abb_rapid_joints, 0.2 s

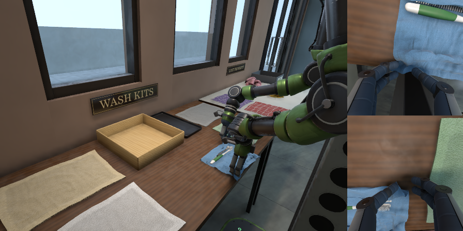R joints -5 -13 82 40 -71 79, 339 -136 26, 0 -4 -100, 2 -100 4, 26, tips 0 -23 146, 12 21 147, -12 21 147. L joints -37 -33 95 45 -45 100, 173 82 31, 0 1 -100, 2 -100 -1, 27, tips 0 23 145, 12 -22 147, -12 -21 147. Torso joints 842. Base. Camera -16 749 546, 58 -71 -41, -76 -64 4
T_ROB_R: MoveAbsJ [-4.8,-12.8,81.7,40.4,-71.1,79.3], vmax, fine, tool0;
T_ROB_R: g_MoveTo 26.4;
T_ROB_R: Set_thumb [0.0,-22.5,145.5];
T_ROB_R: Set_index [11.5,21.0,146.7];
T_ROB_R: Set_middle [-11.5,20.9,146.6];
T_ROB_L: MoveAbsJ [-37.3,-32.6,94.8,45.3,-44.7,99.9], vmax, fine, tool0;
T_ROB_L: g_MoveTo 26.8;
T_ROB_L: Set_thumb [0.0,22.5,145.5];
T_ROB_L: Set_index [11.5,-21.6,146.9];
T_ROB_L: Set_middle [-11.5,-21.1,146.7];
Set_torso [841.8];
Set_base [0.0,0.0,0.0];

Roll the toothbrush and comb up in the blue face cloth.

T_ROB_R: MoveAbsJ [-4.9,-12.5,80.4,40.7,-70.3,78.7], vmax, fine, tool0;
T_ROB_R: g_MoveTo 26.6;
T_ROB_R: Set_thumb [0.0,-22.6,145.8];
T_ROB_R: Set_index [11.5,21.0,146.8];
T_ROB_R: Set_middle [-11.5,21.2,146.7];
T_ROB_L: MoveAbsJ [-35.4,-33.6,98.4,43.8,-47.9,100.8], vmax, fine, tool0;
T_ROB_L: g_MoveTo 26.9;
T_ROB_L: Set_thumb [0.0,22.8,145.5];
T_ROB_L: Set_index [11.5,-21.7,147.0];
T_ROB_L: Set_middle [-11.5,-21.5,146.8];
Set_base [-0.1,0.0,0.0];
